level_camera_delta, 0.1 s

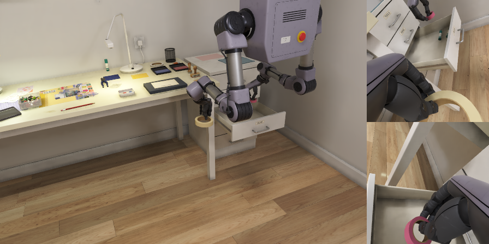R 396 719 1677, 0 100 0, -97 0 26, 1, tips 15 38 123, 21 56 125, 5 52 125, -11 49 122, -29 51 109. L 90 693 1405, 0 100 0, -53 0 -85, 6, tips 15 -34 125, 21 -55 126, 5 -54 125, -11 -49 122, -29 -49 109. Base. Camera 1302, -3 46 89, 100 7 0

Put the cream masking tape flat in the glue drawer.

R500544516500504500499t501511496i500495498m500493496r500500500l500500500 L500500500500500500494t505467485i498522490m500508496r500505498l500500500 B500500500
